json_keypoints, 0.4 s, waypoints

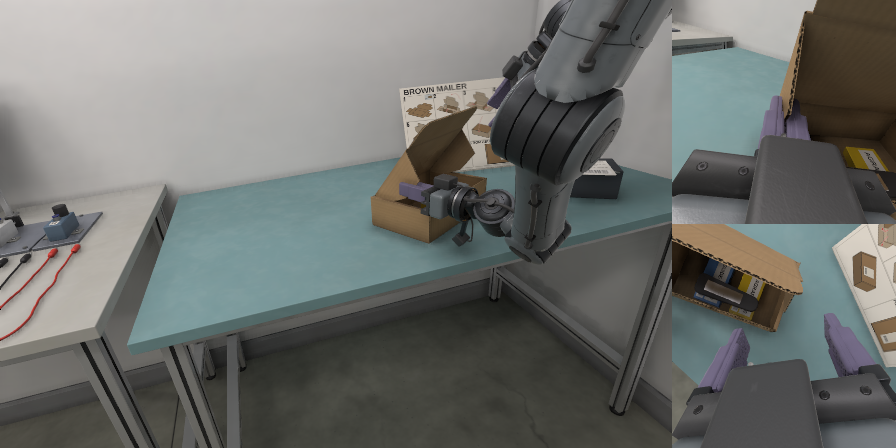R 365 -170 242, 59 -5 -80, 39 -86 34, 84. L 467 46 115, 99 -14 2, -14 -99 -3, 6. Base. Camera 61 707 408, 63 -65 -43, -75 -66 -10
{"right": {"points": [293.3, -163.8, 338.6, 344.5, -125.0, 224.6, 384.9, -214.6, 260.1]}, "left": {"points": [348.7, 63.1, 113.4, 465.6, 33.0, 114.9, 469.3, 58.9, 115.6]}, "base": [0.0, 0.0, 0.000]}

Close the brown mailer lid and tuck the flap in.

{"right": {"points": [337.5, -135.8, 384.3, 366.8, -115.9, 258.4, 441.3, -166.7, 310.9]}, "left": {"points": [348.5, 63.2, 113.1, 465.7, 35.9, 114.5, 468.7, 56.1, 115.1]}, "base": [0.1, 0.0, 0.000]}
